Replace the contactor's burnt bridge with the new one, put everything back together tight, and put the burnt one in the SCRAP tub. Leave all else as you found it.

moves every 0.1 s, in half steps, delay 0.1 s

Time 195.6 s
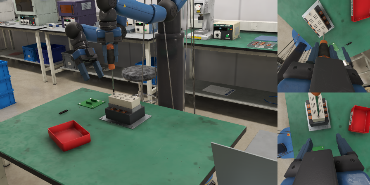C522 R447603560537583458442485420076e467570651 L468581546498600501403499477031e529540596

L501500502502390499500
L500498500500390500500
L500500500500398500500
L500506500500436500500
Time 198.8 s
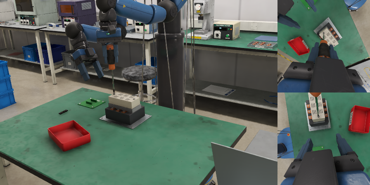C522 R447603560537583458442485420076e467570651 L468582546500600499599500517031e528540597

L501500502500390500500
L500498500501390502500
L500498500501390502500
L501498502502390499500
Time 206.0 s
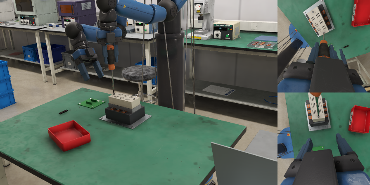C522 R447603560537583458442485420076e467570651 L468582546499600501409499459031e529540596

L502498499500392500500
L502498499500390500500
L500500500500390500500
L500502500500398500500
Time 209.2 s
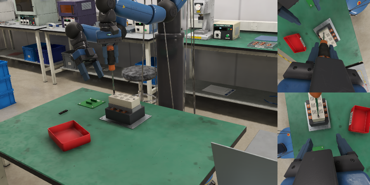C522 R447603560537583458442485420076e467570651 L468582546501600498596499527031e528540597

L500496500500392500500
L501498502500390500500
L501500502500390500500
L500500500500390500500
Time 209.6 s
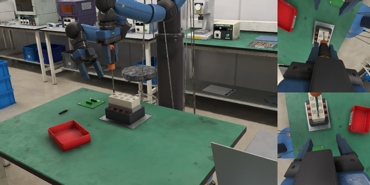C522 R447603560537583458442485420076e467570651 L468582546502600500537500593031e528539596

L500498500500390500500
L501498502500390500500
L501498502500390500500
L500500500500390500500
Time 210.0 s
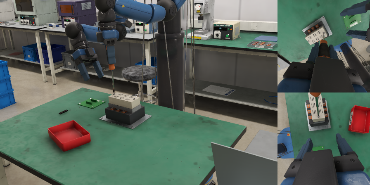C522 R447603560537583458442485420076e467570651 L468582546501600501456500590031e528539596

L500500500500390500500
L500498500500390500500
L500498500500390500500
L500498500500390500500
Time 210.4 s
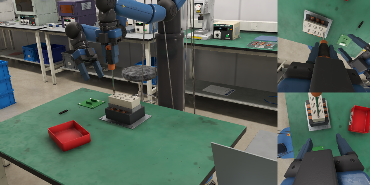C522 R447603560537583458442485420076e467570651 L468582546500600502404500528031e528539595

L500500500500390500500
L501500502500398500500
L501498502500436500500
hold
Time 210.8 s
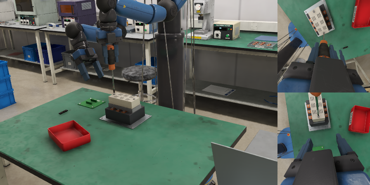C522 R447603560537583458442485420076e467570651 L468582546499600502408500460031e529540596

hold
L500500500498500501500
hold
L500500500500500500500
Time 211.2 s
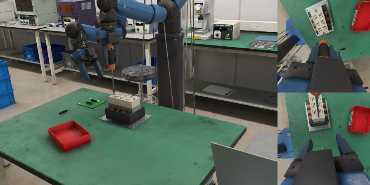C522 R447603560537583458442485420076e467570651 L468582546499600501409499459031e529540596

L500498500
L500498500500492500500
L498500501500454500500
L498500501501412497500
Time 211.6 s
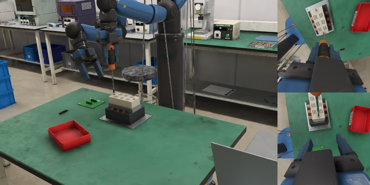C522 R447603560537583458442485420076e467570651 L468582546499600501412499453031e529540596

L501500502501394497500
L500498500500390500500
L500500500498390501500
L502500499498398501500
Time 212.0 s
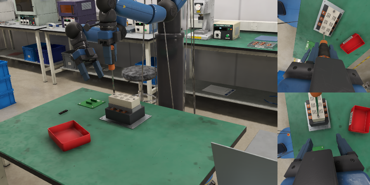C522 R447603560537583458442485420076e467570651 L468582546499600500482500402031e529540596

L501508502500436500500
L500514500500484500500
L500512500500540500500
L501506502500584500500
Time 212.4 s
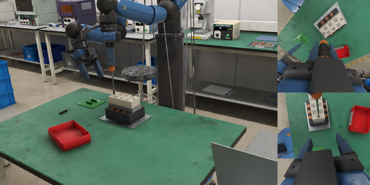C522 R447603560537583458442485420076e467570651 L468584546499600500505500400032e529541596

L501506502500602500500
L500506500502606499500
L500506500502606499500
L501506502502604499500
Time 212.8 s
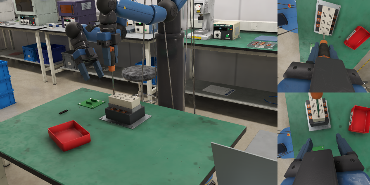C522 R447603560537583458442485420076e467570651 L468584546499600501428500430031e528540596

L501506502500604500500
L503506501501606502500
L502506499503606501500
L500506500502606499500
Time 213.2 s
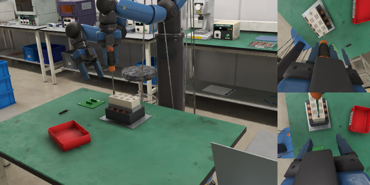C522 R447603560537583458442485420076e467570651 L468584546500600502400500501031e528539595

L501506502500606500500
L501506502500606500500
L500506500500606500500
L500506500502606499500
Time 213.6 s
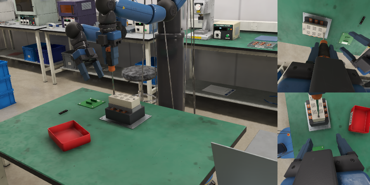C522 R447603560537583458442485420076e467570651 L468584546501600501430500572031e528539596

L502506499502606499500
L502506499501606502500
L500506500501606502500
L500506500500606500500
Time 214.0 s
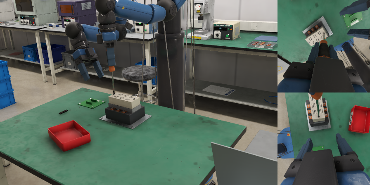C522 R447603560537583458442485420076e467570651 L468584546502600500500499600031e528539596

L500506500500608500500
L500506500500602500500
L500506500500566500500
hold
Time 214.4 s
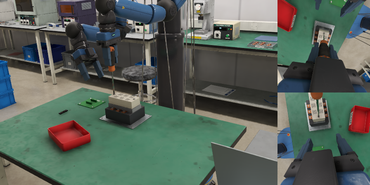C522 R447603560537583458442485420076e467570651 L468584546502600499560500580031e528539596

hold
L501506502500506500500
R502498496501502497468 L501504502500504500500
R517486482510516486500 L500490500500488500500
